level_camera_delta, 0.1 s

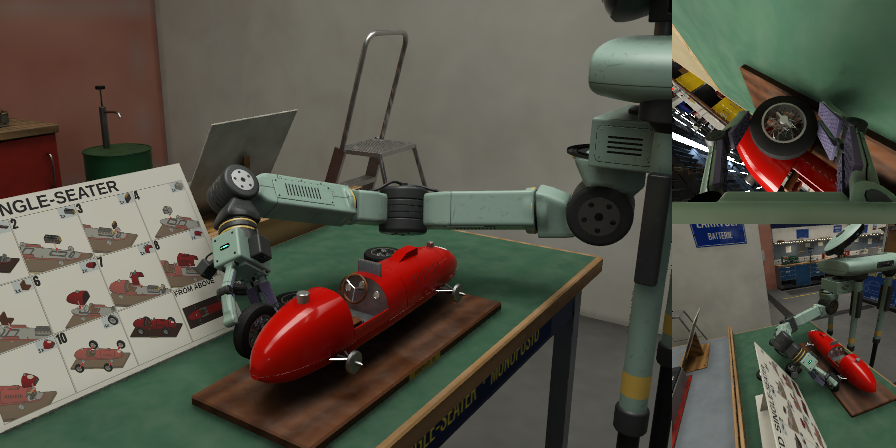R -135 445 958, 17 67 -73, 49 58 65, 84. Base. Camera 508, 0 29 96, 100 1 0

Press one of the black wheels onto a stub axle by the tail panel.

R500498500499500501488 B500500500
